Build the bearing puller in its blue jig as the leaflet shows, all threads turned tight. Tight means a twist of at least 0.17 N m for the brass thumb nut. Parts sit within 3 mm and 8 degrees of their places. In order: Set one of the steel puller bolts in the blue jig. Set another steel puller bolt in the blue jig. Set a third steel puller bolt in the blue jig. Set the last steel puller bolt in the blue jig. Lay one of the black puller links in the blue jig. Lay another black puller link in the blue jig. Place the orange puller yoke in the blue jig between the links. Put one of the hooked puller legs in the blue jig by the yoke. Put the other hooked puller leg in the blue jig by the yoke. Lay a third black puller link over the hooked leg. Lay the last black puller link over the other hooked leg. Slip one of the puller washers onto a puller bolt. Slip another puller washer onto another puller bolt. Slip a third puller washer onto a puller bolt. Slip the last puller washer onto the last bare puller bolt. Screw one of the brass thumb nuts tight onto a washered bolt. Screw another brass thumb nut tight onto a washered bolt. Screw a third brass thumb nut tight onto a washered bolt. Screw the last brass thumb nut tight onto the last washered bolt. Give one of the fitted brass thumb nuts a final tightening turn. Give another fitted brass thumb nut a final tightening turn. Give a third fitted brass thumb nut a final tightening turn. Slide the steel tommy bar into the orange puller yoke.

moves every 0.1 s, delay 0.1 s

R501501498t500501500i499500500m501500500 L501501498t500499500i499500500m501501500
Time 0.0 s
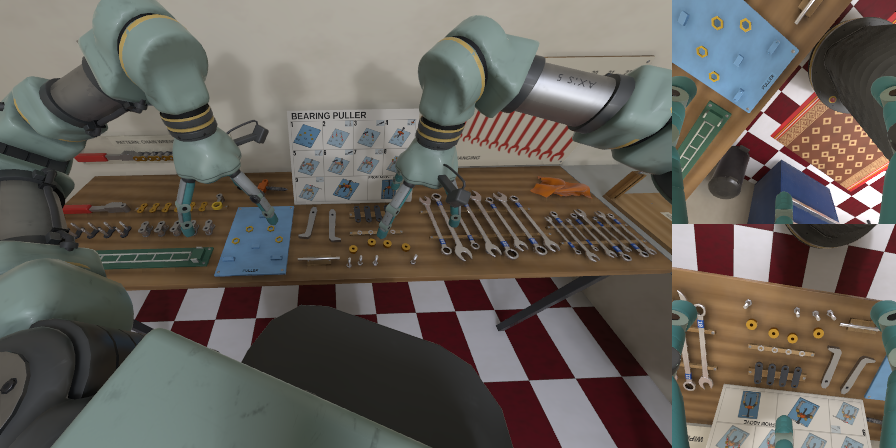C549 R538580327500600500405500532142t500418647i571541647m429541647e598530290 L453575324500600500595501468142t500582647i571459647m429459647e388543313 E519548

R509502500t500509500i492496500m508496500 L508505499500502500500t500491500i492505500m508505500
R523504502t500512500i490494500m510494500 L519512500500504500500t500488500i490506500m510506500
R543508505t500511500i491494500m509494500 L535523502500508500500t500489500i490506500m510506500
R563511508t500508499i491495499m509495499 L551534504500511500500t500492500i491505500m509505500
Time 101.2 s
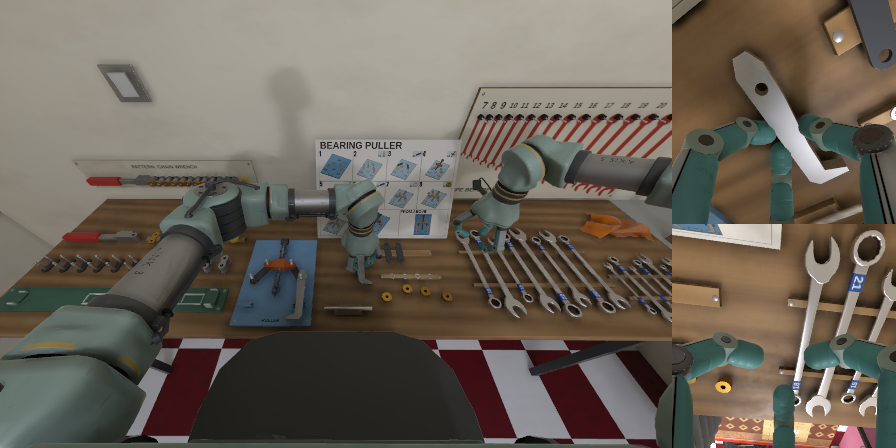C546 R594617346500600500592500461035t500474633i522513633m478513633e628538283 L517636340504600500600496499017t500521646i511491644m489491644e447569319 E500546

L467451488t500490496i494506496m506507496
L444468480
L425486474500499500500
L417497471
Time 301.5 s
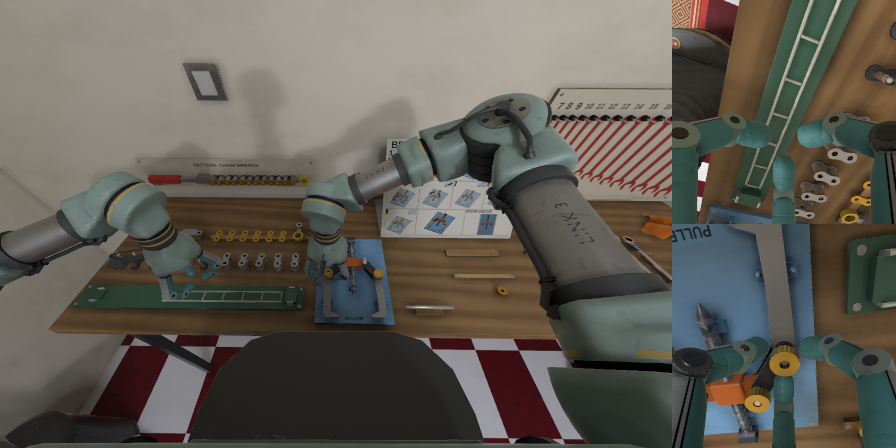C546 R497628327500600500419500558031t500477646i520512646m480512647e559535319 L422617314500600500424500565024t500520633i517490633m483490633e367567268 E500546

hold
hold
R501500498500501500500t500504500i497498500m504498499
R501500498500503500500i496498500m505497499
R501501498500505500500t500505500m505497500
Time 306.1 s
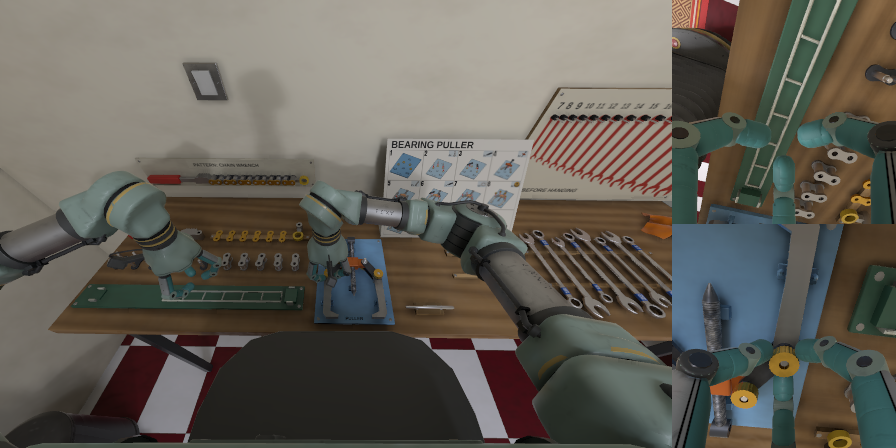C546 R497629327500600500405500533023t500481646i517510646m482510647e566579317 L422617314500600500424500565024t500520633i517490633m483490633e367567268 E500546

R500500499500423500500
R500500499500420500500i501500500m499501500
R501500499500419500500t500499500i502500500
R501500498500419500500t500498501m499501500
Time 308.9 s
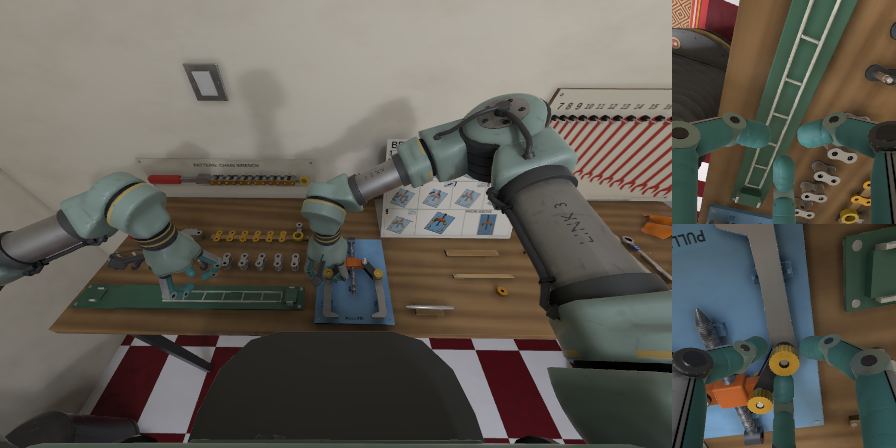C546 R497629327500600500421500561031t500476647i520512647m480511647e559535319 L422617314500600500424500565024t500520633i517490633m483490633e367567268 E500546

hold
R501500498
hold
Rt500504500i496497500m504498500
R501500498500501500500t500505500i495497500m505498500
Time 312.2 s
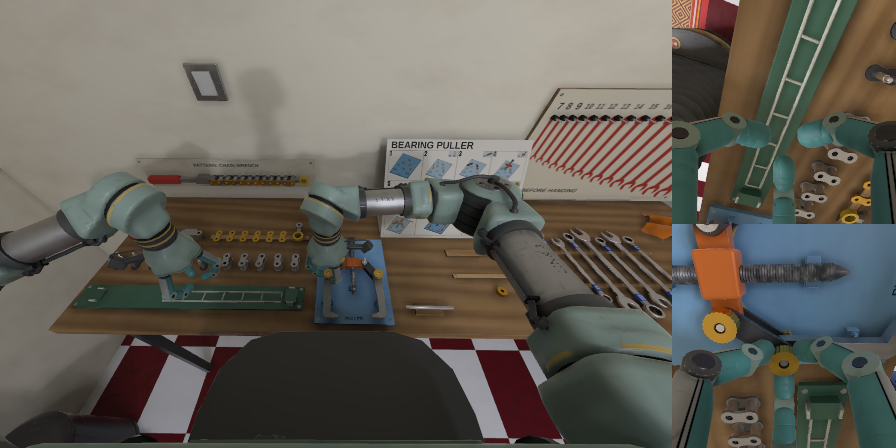C546 R497629327500600500440500420019t500482646i515508647m484509646e567566320 L422617314500600500424500565024t500520633i517490633m483490633e367567268 E500546

R500500498500581500500
R501500498500581500500
R501500498500577500500i486495494m512492494
R501500498500557500500
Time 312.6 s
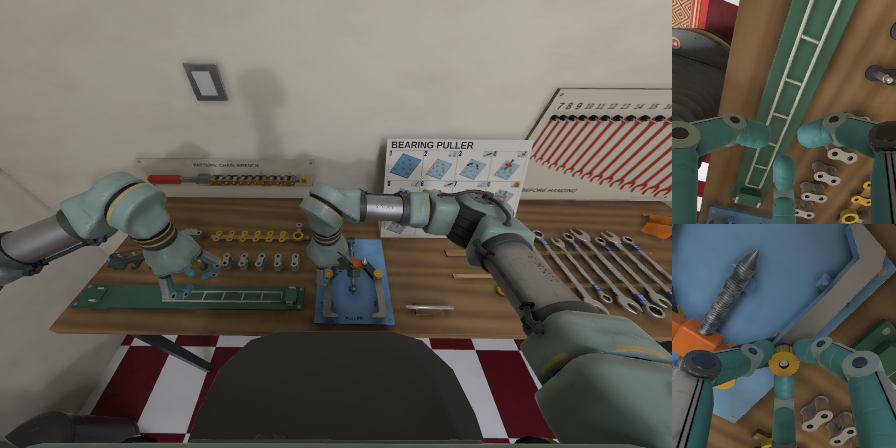C546 R497629327500600500400500495019t500483646i515508647m484509646e567574318 L422617314500600500424500565024t500520633i517490633m483490633e367567268 E500546

hold
hold
hold
hold
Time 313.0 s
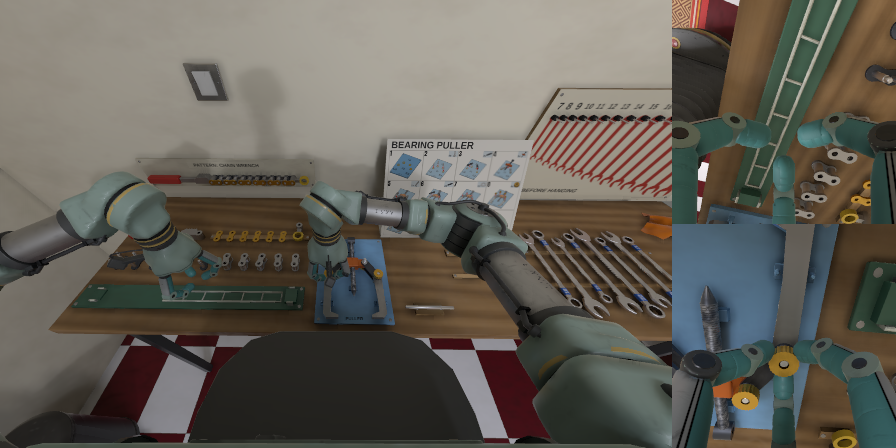C546 R497629327500600500409500542019t500483646i515509647m484509647e566579317 L422617314500600500424500565024t500520633i517490633m483490633e367567268 E500546

hold
R501500499500499500500t500507497i490495495m510495495
R501500499500494500500t500502499i497498499m503498499
R501500499500474500500t500499500i501500500m499500500
R501500498500451500500t500498500i502501500m498501500
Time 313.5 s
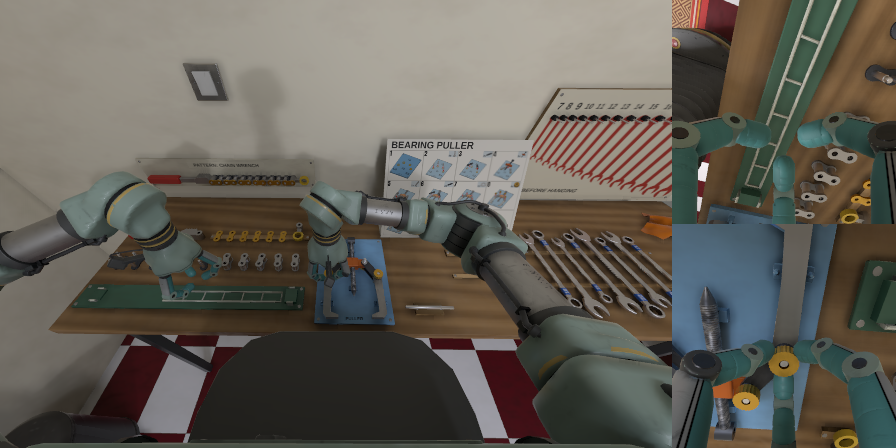C546 R497629327500600500409500542020t500483646i515509647m484509647e566579317 L422617314500600500424500565024t500520633i517490633m483490633e367567268 E500546

R501500498500432500500t500497500i503502500m497502500
R500500498500423500500t500496500i503502500m497502500
R500500499500420500500t500497500i503502500
R501500499500419500500i503502500
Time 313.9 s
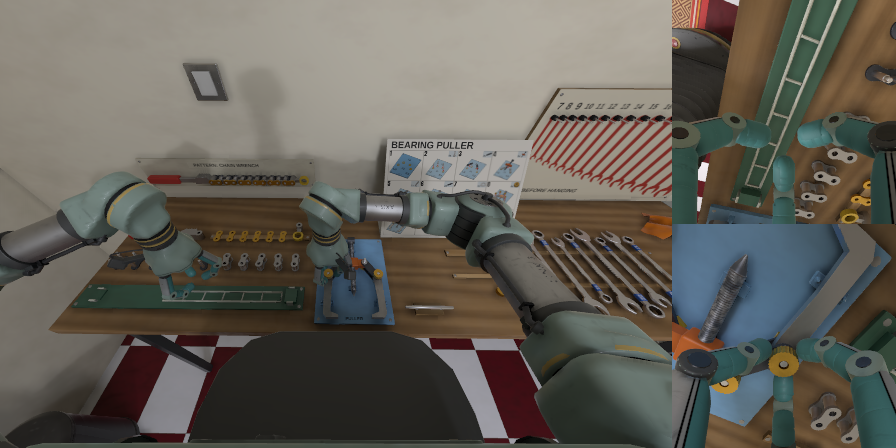C546 R497629327500600500401500483026t500479646i518511647m481511647e567573319 L422617314500600500424500565024t500520633i517490633m483490633e367567268 E500546

R501500499500419500500t500499500i502501500
R501500498500419500500
R501500498500419500500e498483502
R501500498500419500500i500499499
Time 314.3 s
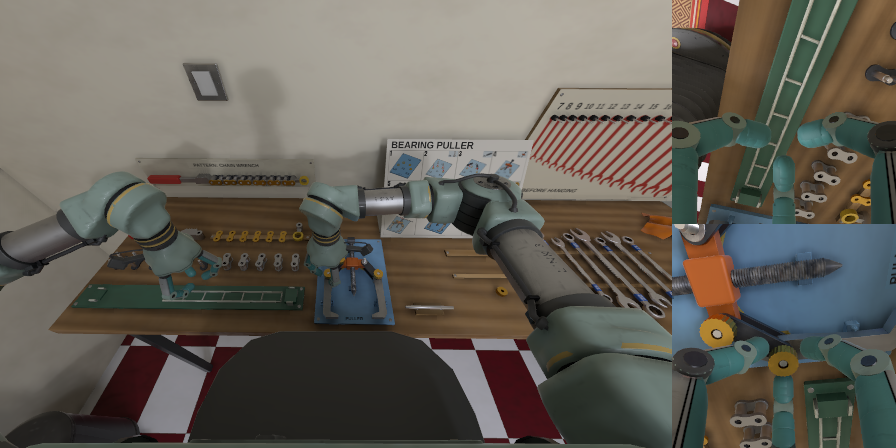C546 R497629327501600500450501414031t500477647i520512647m479511647e566564320 L422617314500600500424500565024t500520633i517490633m483490633e367567268 E500546

R501500498499419500500
R501500498499419500500
R501500499499419500500
R501500499500418500500
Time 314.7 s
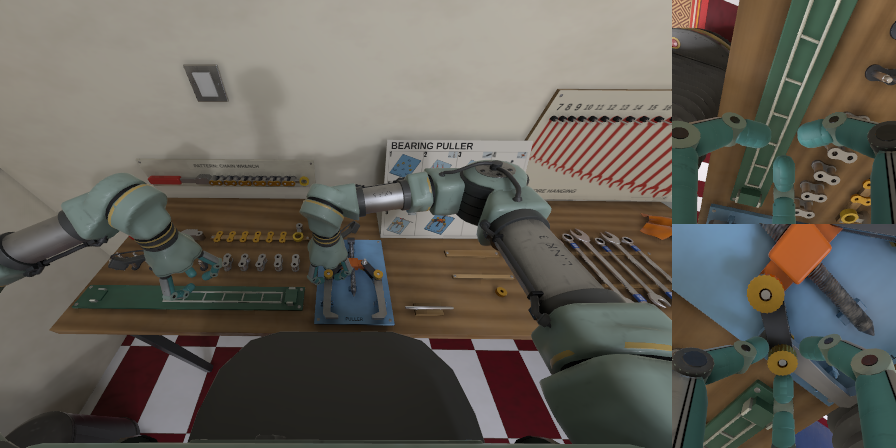C546 R497630327501600500534500406030t500477647i520511646m479511647e566558321 L422617314500600500424500565024t500520633i517490633m483490633e367567268 E500546

R501500499500418501500
R501500498500419501500
R501500498500419500500
R501500498500419500500
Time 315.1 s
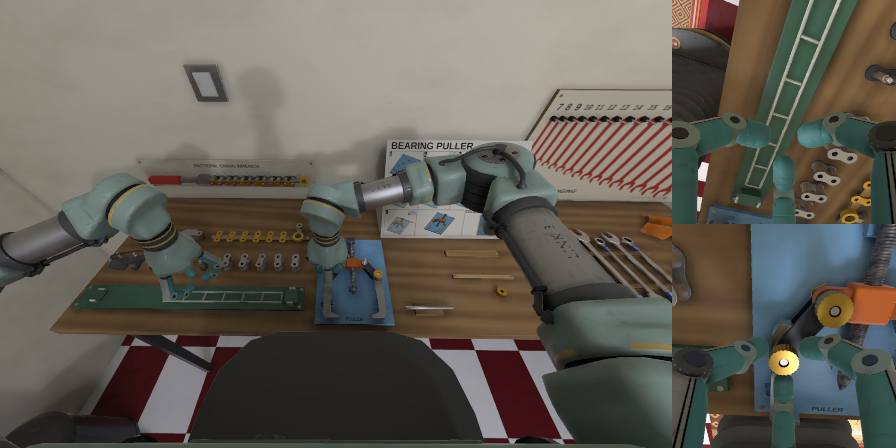C546 R497630327500600500594500466030t500477647i520511646m479511647e564551321 L422617314500600500424500565024t500520633i517490633m483490633e367567268 E500546

R501500498500418500500
R501500498500418500500
R501500498500419500500
R501500499500419500500
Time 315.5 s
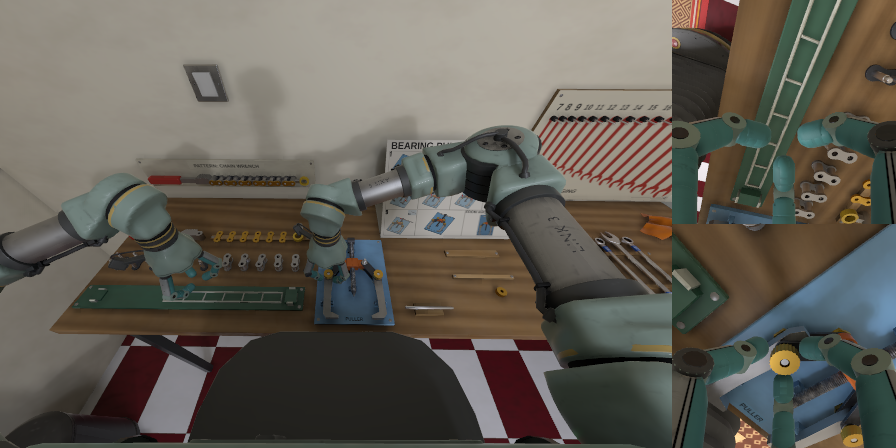C546 R497630327500600500586500551030t500477647i520511646m479511647e562545321 L422617314500600500424500565024t500520633i517490633m483490633e367567268 E500546

R501500498500419500500
R501500499500419500500
R501501498500418500500
R501500498500418500500
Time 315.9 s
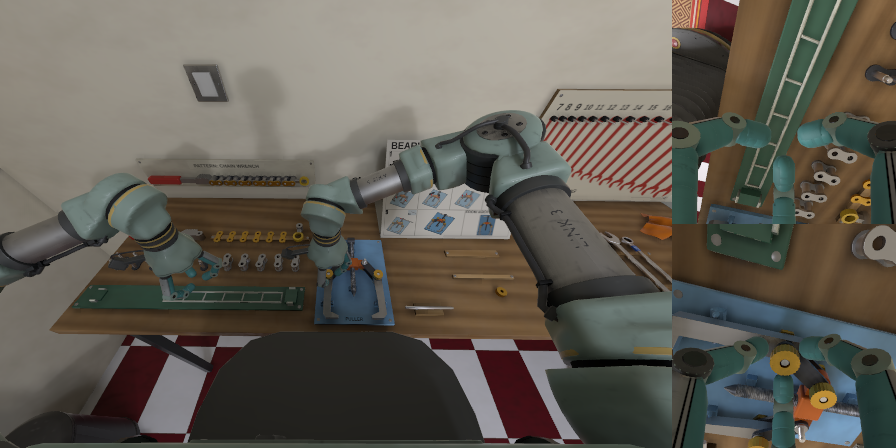C546 R497630327500600500517500599030t500477647i520511646m479511647e560540320 L422617314500600500424500565024t500520633i517490633m483490633e367567268 E500546

R501500498500418500500e494500500
R501500498500423500500
R501500498500443500500
hold
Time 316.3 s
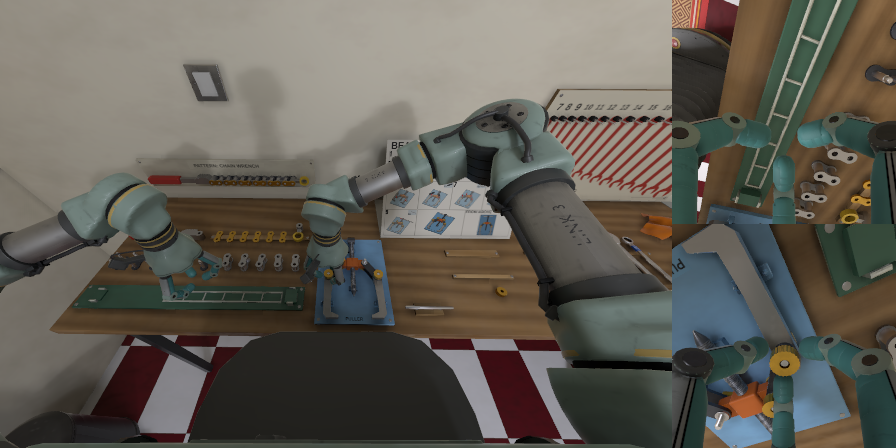C546 R497630327500600500435500576030t500477647i520511646m479511647e559537320 L422617314500600500424500565024t500520633i517490633m483490633e367567268 E500546

R501500498500486500500
hold
hold
hold
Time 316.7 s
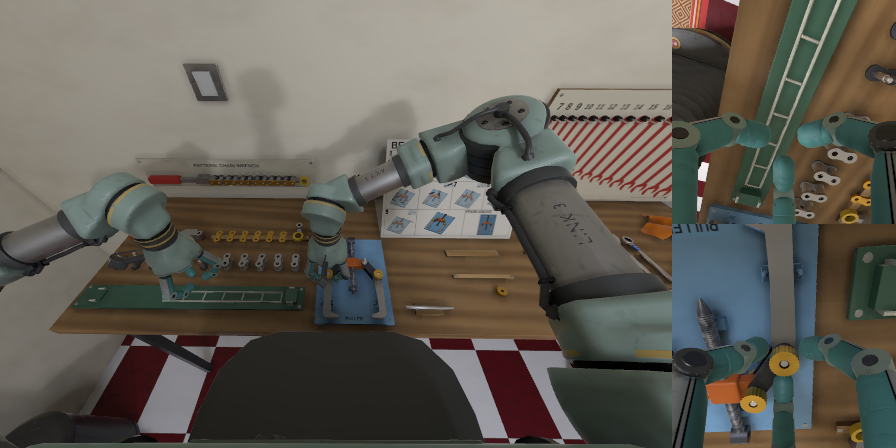C546 R497629327500600500416500555030t500477647i520511646m479511647e559536320 L422617314500600500424500565024t500520633i517490633m483490633e367567268 E500546

R501501499500501500500t500504500i497498500m505498499
R501501499500502500500t500505500i496498500m506497499
R501501498500504500500t500505500
R501500498500509500500t500505500i496498500m504498500
R501500498500527500500t500501500i499499500m500501500
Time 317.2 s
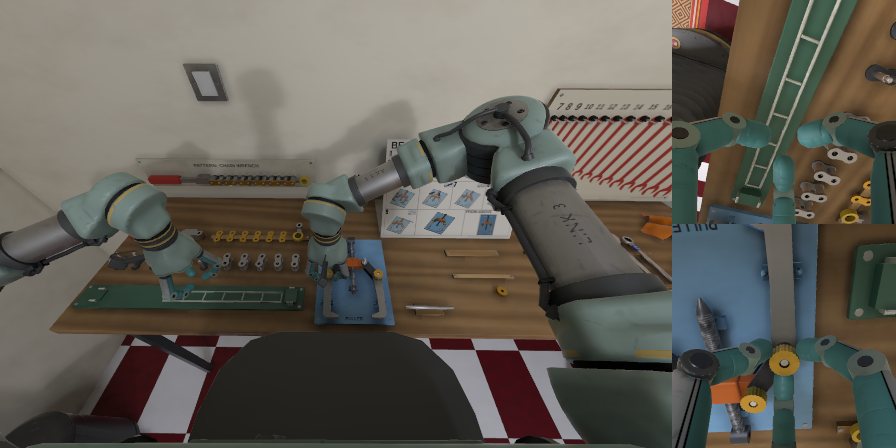C546 R497629327500600500417500556023t500481647i517510646m483509647e559536320 L422617314500600500424500565024t500520633i517490633m483490633e367567268 E500546

R501500498500548500500t500503498i496498498m505497498
R501501498500564500500t500507497i491495496m509494495
R501501498500572500500t500507496i491495495m510493494
R501500498500574500500t500506497i492496496m508494495
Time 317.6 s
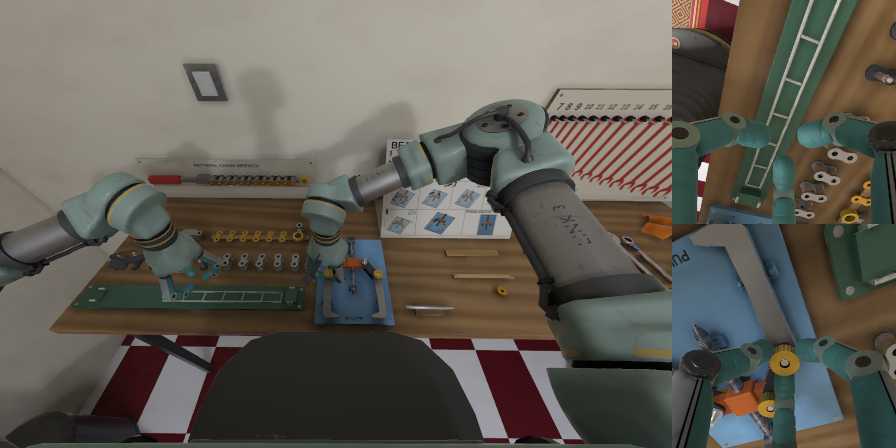C546 R497629327500600500445500584021t500482646i516509646m484510647e559537320 L422617314500600500424500565024t500520633i517490633m483490633e367567268 E500546

R501500498500575500500m508494496
R501500498500576500500m507494497
R501500498501576500500i491497496m508494496
R501500498500576500500t500507497i490496495m509493495
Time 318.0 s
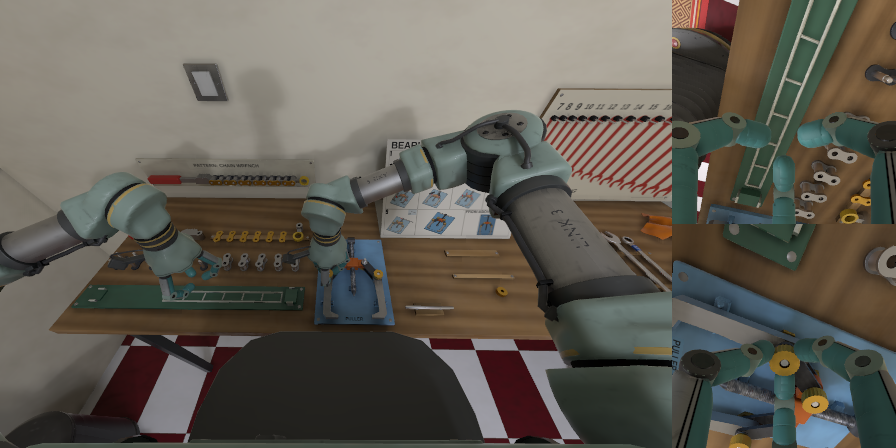C546 R497630327500600500522500598020t500482646i516508646m485509646e561541320 L422617314500600500424500565024t500520633i517490633m483490633e367567268 E500546

R501500498500575500500t500509496i489496494m510492494
R501500498500576500500i488495495m511492494
R501500498500576500500i488496495
R501500498500576500500t500508497i490496496m509493495
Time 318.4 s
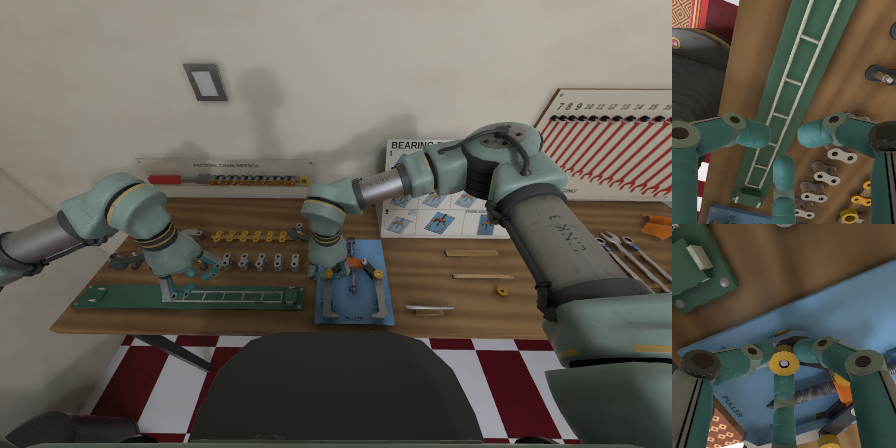C546 R497630327500600500586500551019t500482646i516508645m485509646e563545321 L422617314500600500424500565024t500520633i517490633m483490633e367567268 E500546

R501500498500576500500t500509496i488496495m511492494
R501500498500575500500t500506498i492498497m507494496
R501500498500576500500
R501500498500576500500
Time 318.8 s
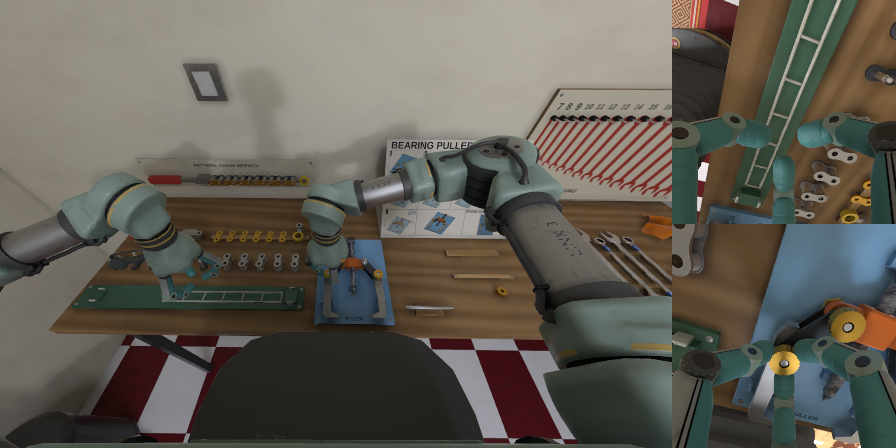C546 R497630327500600500596500473019t500483646i516509646m485509646e564550321 L422617314500600500424500565024t500520633i517490633m483490633e367567268 E500546

R501500498500576499500
R501500498500575499500
R501500498500575500500e500526499
R501500497500576500500
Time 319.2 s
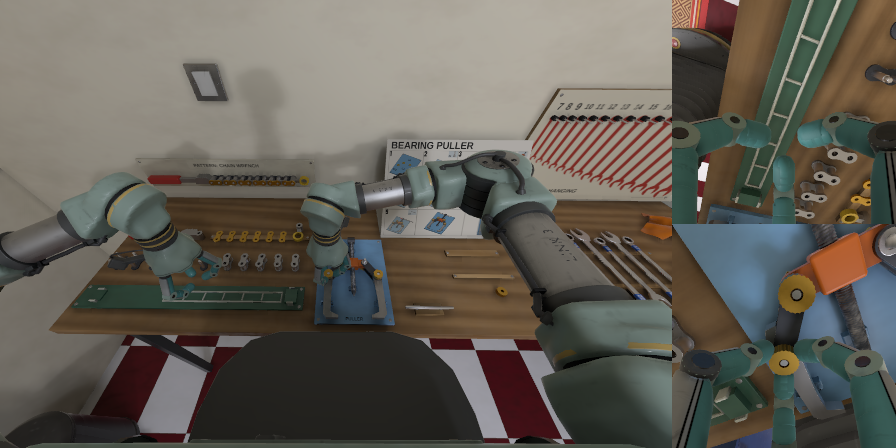C546 R497630327500600500546500411020t500482646i516509646m485509646e565555321 L422617314500600500424500565024t500520633i517490633m483490633e367567268 E500546

R501500497500576500500
R501500497500576500500
R501500497500576500500t500508496i490498495m508492495
R501500497500576500500t500509496i488498495m509491495
